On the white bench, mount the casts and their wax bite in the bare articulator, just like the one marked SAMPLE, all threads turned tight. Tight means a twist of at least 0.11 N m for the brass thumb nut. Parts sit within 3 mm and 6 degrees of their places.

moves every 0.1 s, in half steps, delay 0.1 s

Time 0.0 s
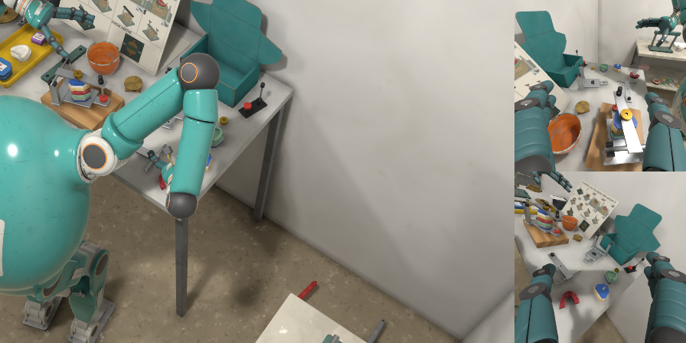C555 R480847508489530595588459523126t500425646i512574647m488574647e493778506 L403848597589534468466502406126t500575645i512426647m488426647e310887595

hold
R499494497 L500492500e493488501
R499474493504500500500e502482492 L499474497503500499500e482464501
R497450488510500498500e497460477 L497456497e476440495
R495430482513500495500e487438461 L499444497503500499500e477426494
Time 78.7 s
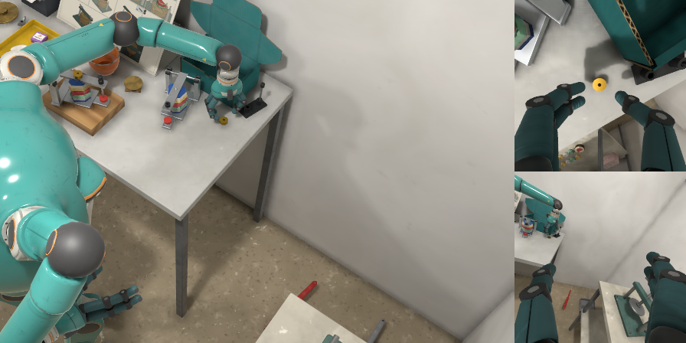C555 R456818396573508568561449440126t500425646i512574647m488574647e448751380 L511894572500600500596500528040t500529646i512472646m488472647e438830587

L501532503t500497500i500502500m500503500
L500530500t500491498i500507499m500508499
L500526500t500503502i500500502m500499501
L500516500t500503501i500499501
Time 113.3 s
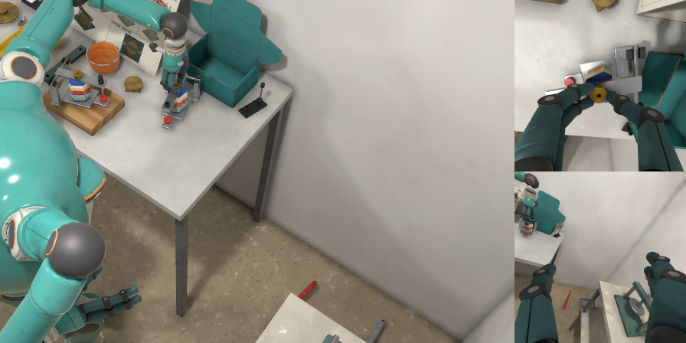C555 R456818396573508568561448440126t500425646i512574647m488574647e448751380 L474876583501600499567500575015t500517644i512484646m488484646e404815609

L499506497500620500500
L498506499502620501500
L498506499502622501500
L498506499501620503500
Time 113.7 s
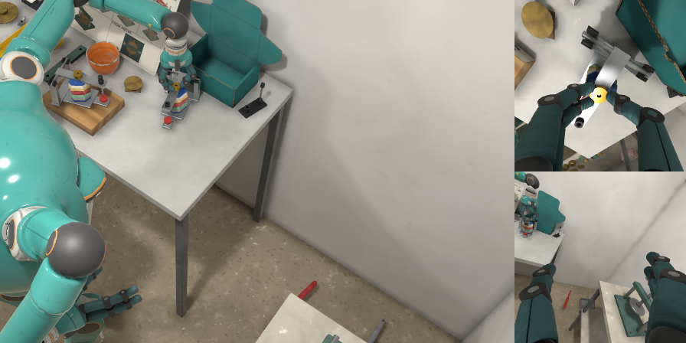C555 R456818396573508568562449440126t500425646i512574647m488574647e448751380 L474876582500600499600500496015t500517645i512484646m488484646e404816609

L496506498501620503500
L496506498502620501500
L496506498502620501500e500496500
L496506500501622503500
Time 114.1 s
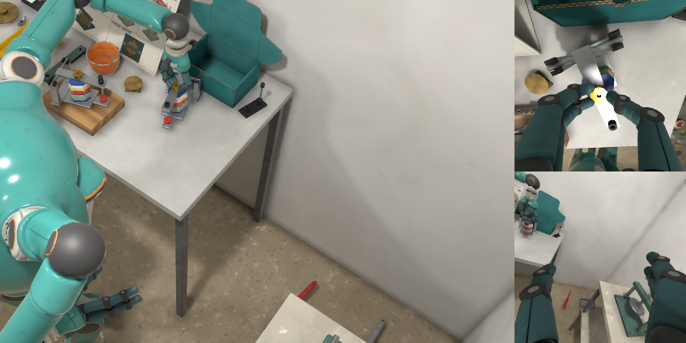C555 R456818396573508568562449440126t500425646i512574647m488574647e448751380 L474877582499600500560500420015t500517645i512484646m488485646e405816609

L496506500501622503500
L495506502499620502500
L495506502499620502500
L497506503501620503500
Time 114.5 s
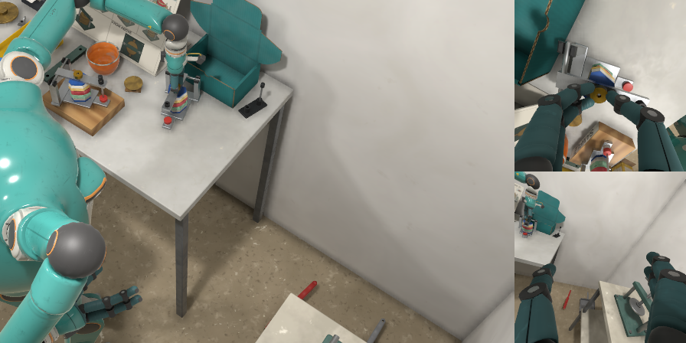C555 R456818396573508568562449440126t500425646i512574647m488574647e448751380 L473877582499600500476500403015t500517645i512484646m488485646e404816609

L497506503502620501500
L497506503502620501500
L498506504501620503500
L498506504501616503500e497496501
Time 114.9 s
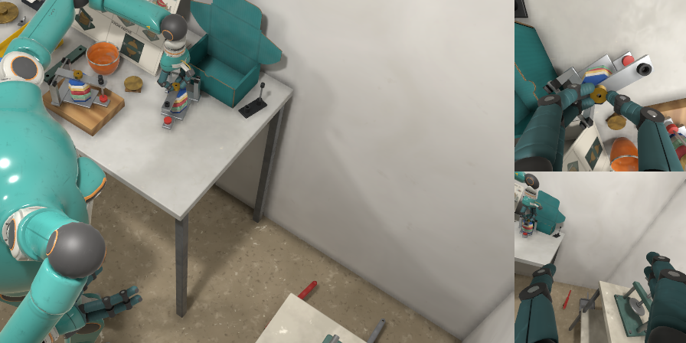C555 R456818396573508568562449440126t500425646i512574647m488574647e448751380 L473877582500600501410501457015t500517645i512484646m488485646e404817609

L498506504500586500500
L498506504500550500500
L499504502501522503500
hold
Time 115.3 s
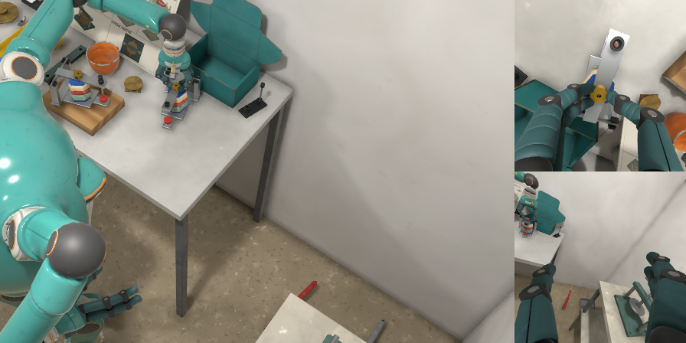C555 R456818396573508568561449440126t500425646i512574647m488574647e448751380 L473877583501600501400501509015t500517645i512484646m488485646e404816609

L499506502500502500500
hold
hold
L499502502500498500500
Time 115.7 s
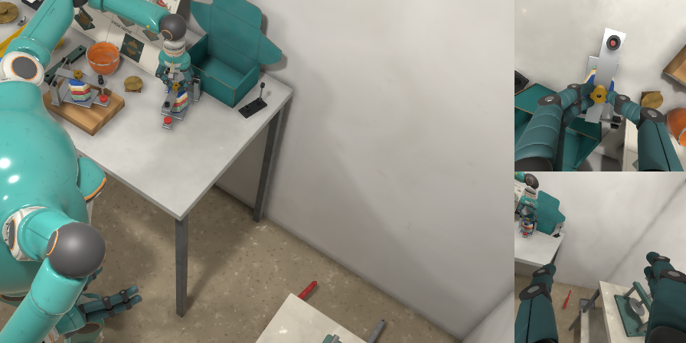C555 R456818396573508568561449440126t500425646i512574647m488574647e448751380 L473877583501600501401501511015t500517645i512484646m488485646e403816609

L499498502499494502500
L499498502499488502500
L499500502500484500500
L500500500501488498500
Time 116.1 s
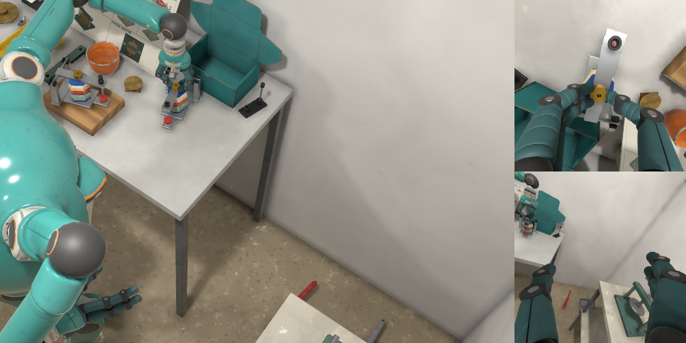C555 R456818396573508568561449440126t500425646i512574647m488574647e448751380 L473876583500600501400500505015t500517645i512484646m488484646e404816609

L500500500500494500500
hold
hold
L500502500500498500500t500490496i500508497m500508497
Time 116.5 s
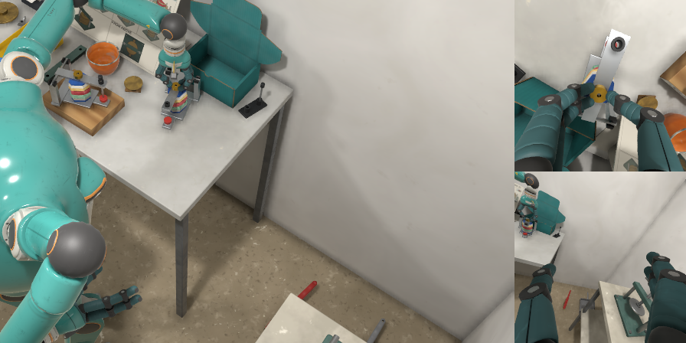C555 R456818396573508568561449440126t500425646i512574647m488574647e448751380 L473876583500600501400500500015t500517645i512484646m488484646e404816609

L500502500501496498500t500499500i500501500m500501500
L500502500501494498500t500501500i500498500m500499500
L500502500500488500500t500503500i500497500m500497500
L500502500500468500500i500497500
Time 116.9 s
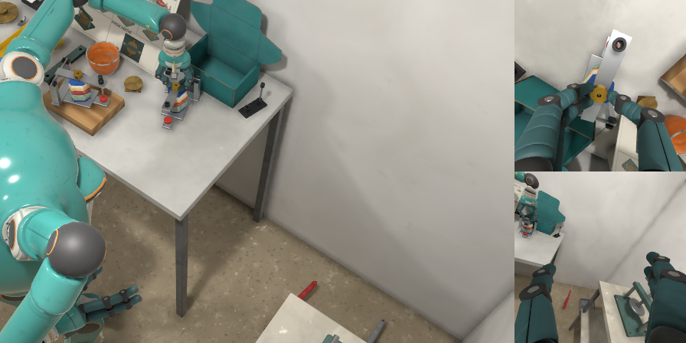C555 R456818396573508568561449440126t500425646i512574647m488574647e448751380 L473876583501600501400501497019t500518645i512482647m488483647e404816609

L501498498500444500500m500498500
L501498498498420499500t500501500i500499500
L501498498498406499500t500501500i500499500m500498500
L501500498498400499500i500499500
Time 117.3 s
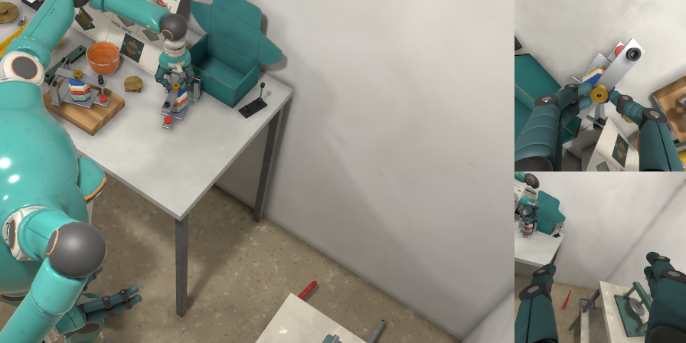C555 R456818396573508568561449440126t500425646i512574647m488574647e448751380 L473876582500600501412500452023t500520645i512480646m488481646e404817609

L501500498500398500500t500501500
L501502498500396500500t500501500i500499500m500499500e503494497
L503500499500398500500
L503500499498398499500
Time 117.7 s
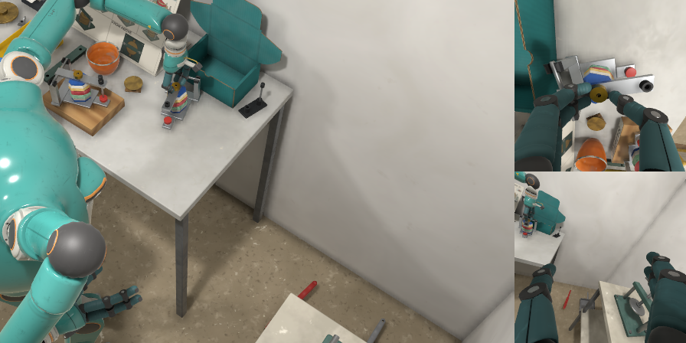C555 R456818396573508568561448440126t500425646i512574647m488574647e448751380 L473876582499600501470501405025t500522645i512479647m488479646e405816609

L500504500498398499500t500501501
L502500501501398498500
L502498501501398498500
L502500501498398499500
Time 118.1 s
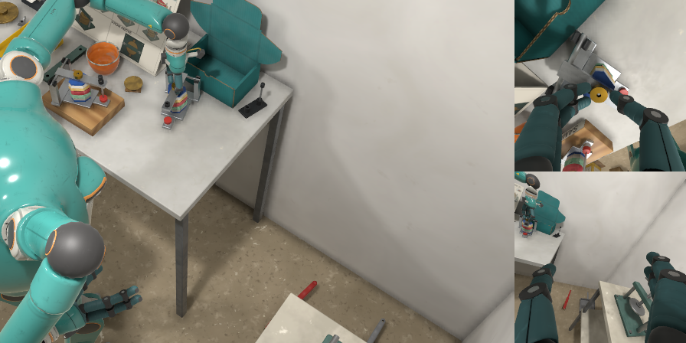C555 R456818396573508568562449440126t500425646i512574647m488574647e448751380 L474876582499600500543501410027t500523646i512479647m488479646e405816609

L501500503498404499500
L502500501500440500500
L500500500500478500500
hold
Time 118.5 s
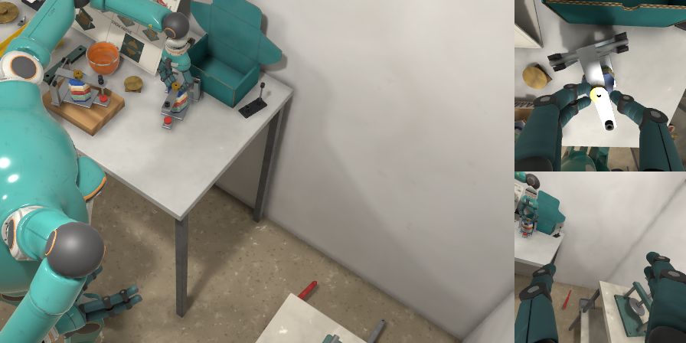C555 R456818396573508568561449440126t500425646i512574647m488574647e448751380 L474876582499600499584500446027t500523646i512479647m488479646e405816609

hold
Lt500495500i500504500m500504500
Lt500494500i500505500m500505500
Lt500494500
